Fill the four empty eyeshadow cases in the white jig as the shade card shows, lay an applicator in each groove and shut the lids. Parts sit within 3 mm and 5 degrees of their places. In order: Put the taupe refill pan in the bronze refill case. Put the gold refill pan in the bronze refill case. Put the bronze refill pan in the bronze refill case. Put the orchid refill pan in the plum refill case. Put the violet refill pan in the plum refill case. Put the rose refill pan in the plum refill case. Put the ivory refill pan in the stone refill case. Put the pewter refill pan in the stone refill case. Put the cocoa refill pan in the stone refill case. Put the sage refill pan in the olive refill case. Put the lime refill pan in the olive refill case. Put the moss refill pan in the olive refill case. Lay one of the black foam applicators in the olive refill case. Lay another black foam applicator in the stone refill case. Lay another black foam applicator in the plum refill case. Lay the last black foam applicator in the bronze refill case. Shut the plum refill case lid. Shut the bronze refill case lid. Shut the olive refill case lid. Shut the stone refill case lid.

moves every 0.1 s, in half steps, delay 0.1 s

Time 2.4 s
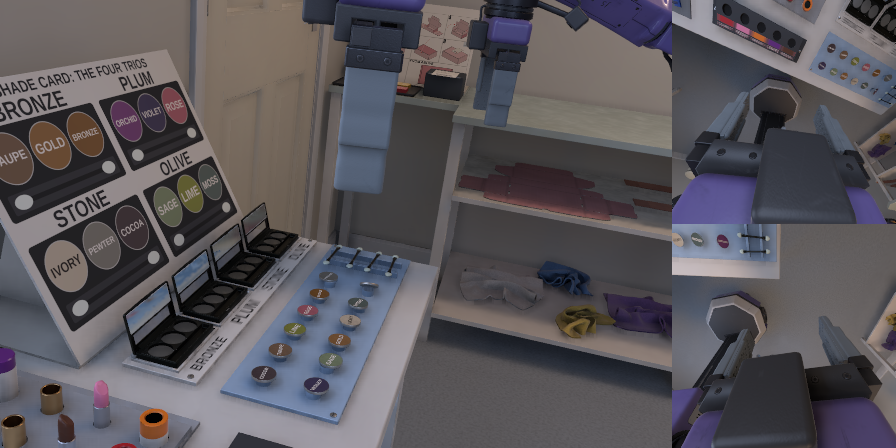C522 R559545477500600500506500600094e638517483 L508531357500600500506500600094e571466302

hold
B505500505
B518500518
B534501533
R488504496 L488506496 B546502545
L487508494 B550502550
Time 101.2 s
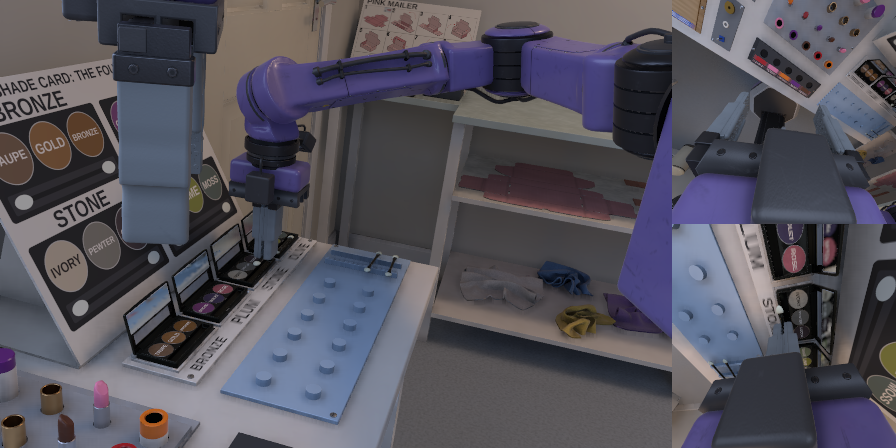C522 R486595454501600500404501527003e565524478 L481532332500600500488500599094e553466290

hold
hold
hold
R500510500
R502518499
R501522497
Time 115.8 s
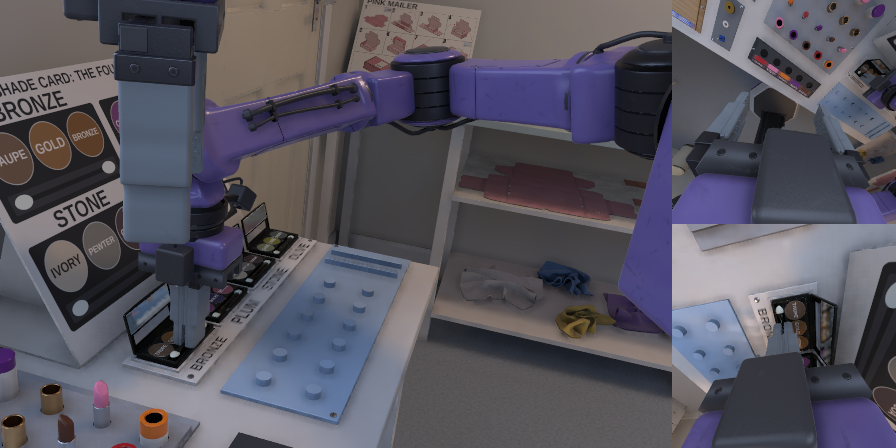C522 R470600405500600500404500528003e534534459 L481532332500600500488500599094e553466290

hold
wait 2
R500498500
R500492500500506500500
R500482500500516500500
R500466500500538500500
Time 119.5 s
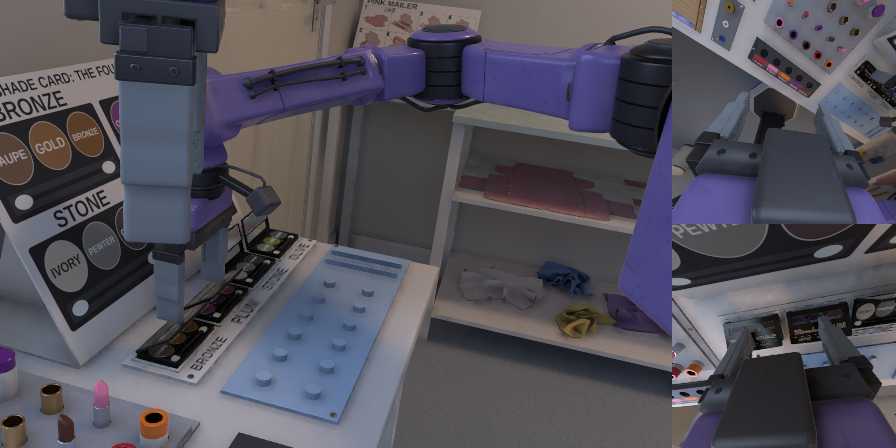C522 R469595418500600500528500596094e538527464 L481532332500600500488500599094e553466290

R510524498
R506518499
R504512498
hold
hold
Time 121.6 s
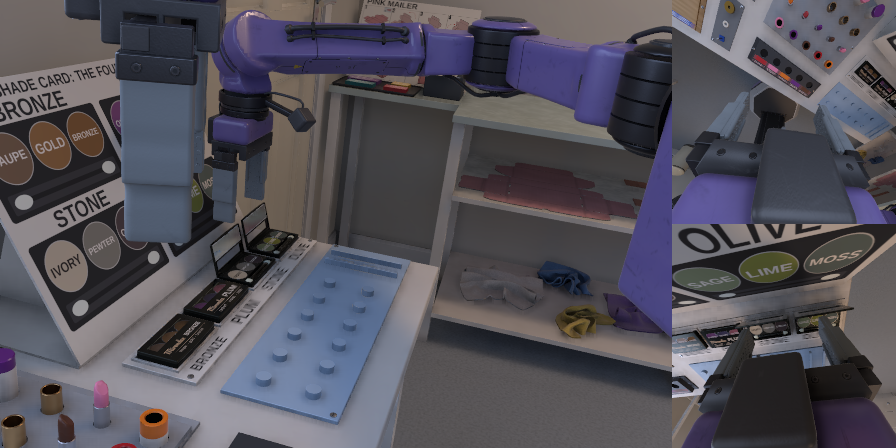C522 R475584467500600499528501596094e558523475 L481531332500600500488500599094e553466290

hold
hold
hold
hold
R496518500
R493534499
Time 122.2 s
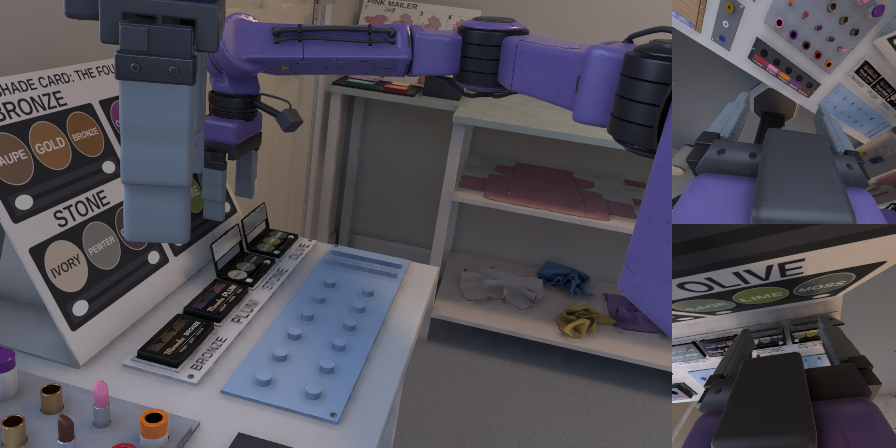C522 R471585470500600500528500596094e555523474 L481531332500600500488500599094e553466290

R501540497
R513532494
R523516492
R528504490
R533500490
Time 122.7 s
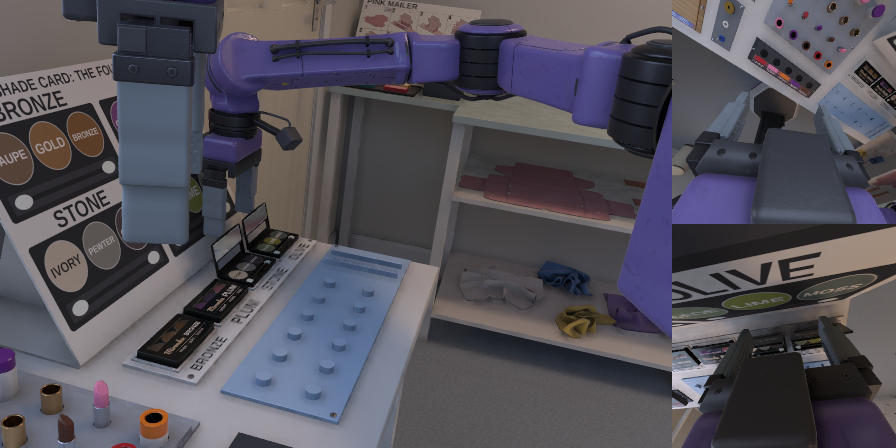C522 R472591469500600500528500596094e555524474 L481532332500600500488500599094e553466290

R536502488
R539510489
R539516489
R537524490
R531528491
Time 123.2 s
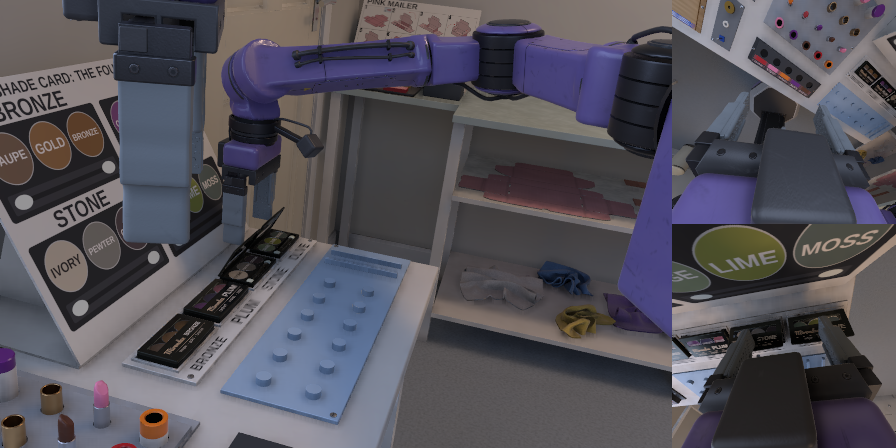C522 R479592467500600500528500596094e562524477 L481532332500600500488500599094e553466290

R523530492
R515528495
R510524498
R505518498
hold
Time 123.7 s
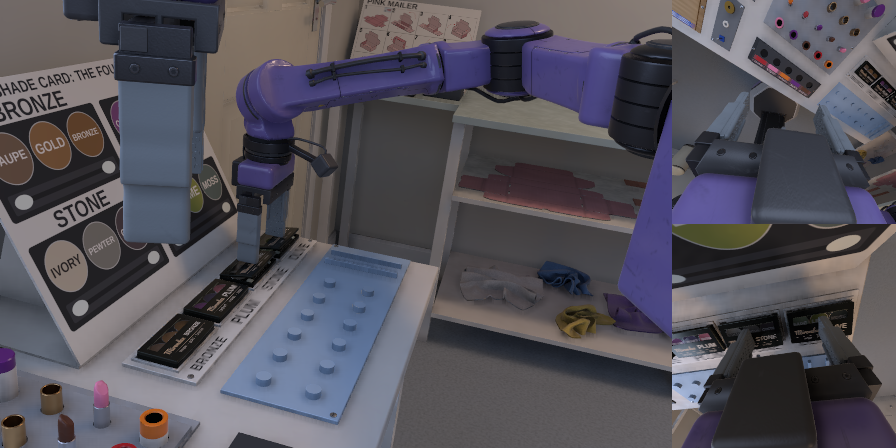C522 R484598466500600500528500596094e565524478 L481532332500600500488500599094e553466290

R502504499
hold
hold
R502484499
R507464495
R515432485
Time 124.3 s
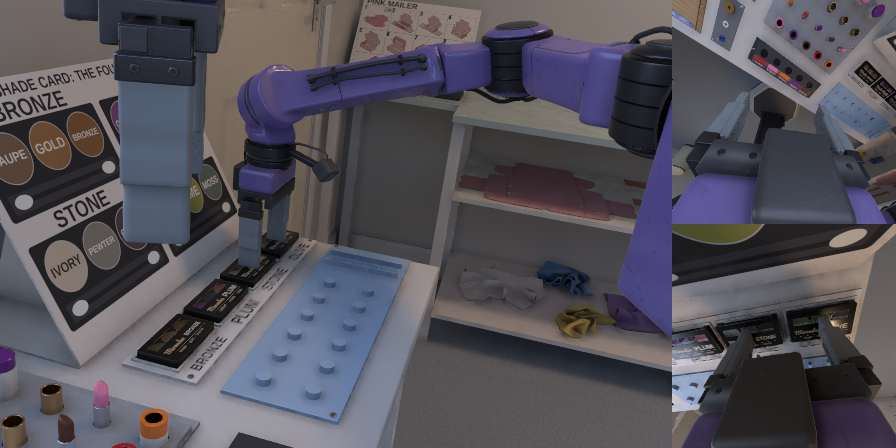C522 R485599466500600500528500596094e565524478 L481532332500600500488500599094e553466290

R530408474
R546396460
R559394450
R565400443e549488507 Le500500500
R566410442
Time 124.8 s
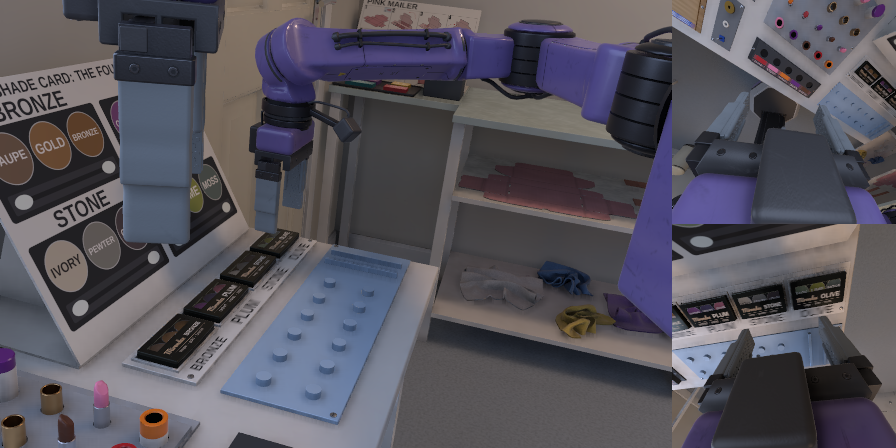C522 R491582460499600500528500596094e573523479 L481532332500600500488500599094e553466290

R557430451
R542452462
R525474478
hold
R505496496
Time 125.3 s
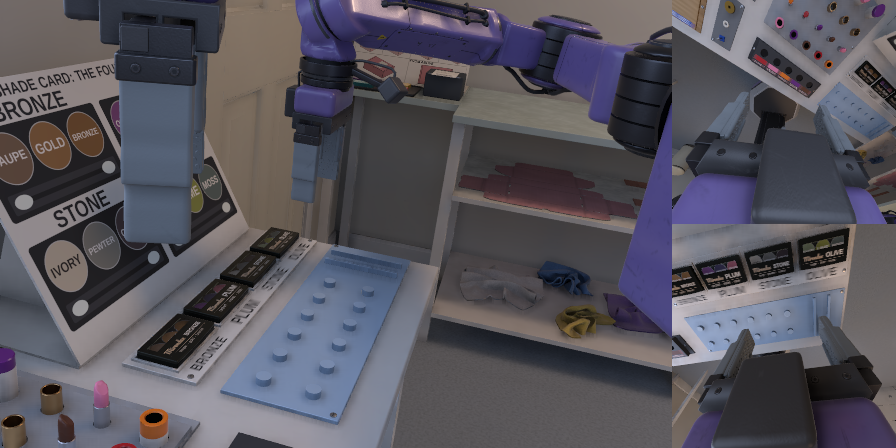C522 R501568451499600500528500596094e580521480 L481531332500600500488500599094e553466290

hold
hold
hold
R500500500
hold
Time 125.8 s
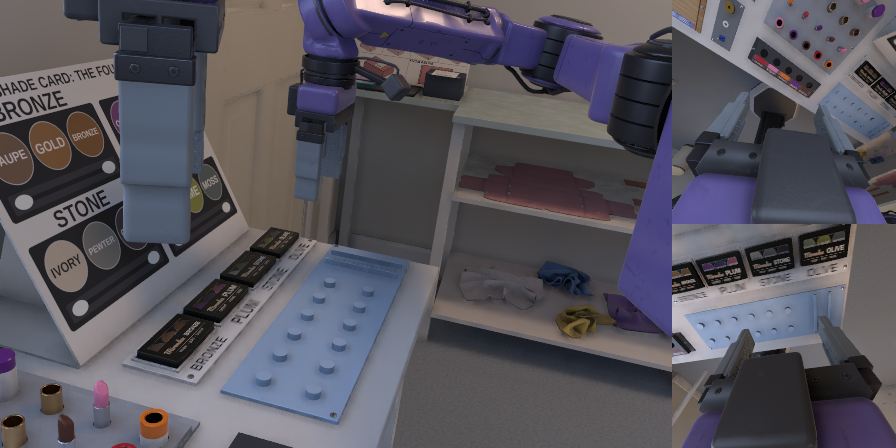C522 R502567450500600500528500596094e580521480 L481532332500600500488500599094e553466290

hold
hold
hold
hold
hold
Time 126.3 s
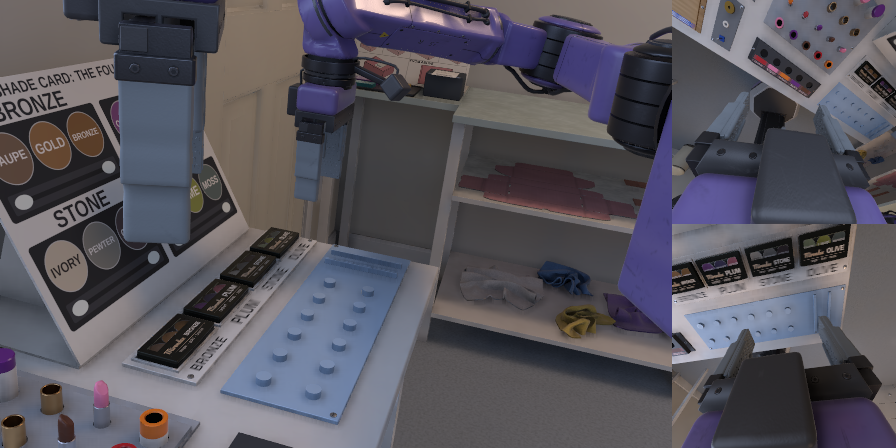C522 R502568450500600500528500596094e580521480 L481531332500600500488500599094e553466290

done
